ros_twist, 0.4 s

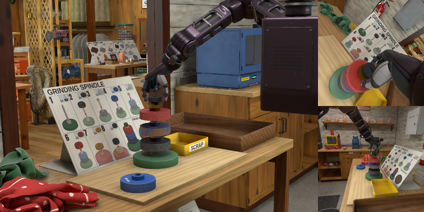R 540 -131 1086, -1 0 -100, 99 16 -1, 36, tips 13 6 104, 13 73 105, 5 37 62, -8 33 56, -18 33 50. Base. Camera -282 1151 1325, 53 -83 -17, -85 -53 -2

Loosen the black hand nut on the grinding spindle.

twist: {linear: {x: 0.001, y: 0.000, z: -0.001}, angular: {x: 0.00, y: 0.00, z: -1.93}}
gripper: {position: 0.036}
thumb: {thumb_x: 0.000, thumb_y: 0.000, thumb_z: 0.000}
index: {index_x: 0.000, index_y: 0.000, index_z: 0.000}
middle: {middle_x: 0.000, middle_y: 0.000, middle_z: 0.000}
ring: {ring_x: 0.000, ring_y: 0.000, ring_z: 0.000}
little: {little_x: 0.000, little_y: 0.000, little_z: 0.000}
cmd_vel: {linear: {x: 0.000, y: 0.000}, angular: {z: 0.000}}
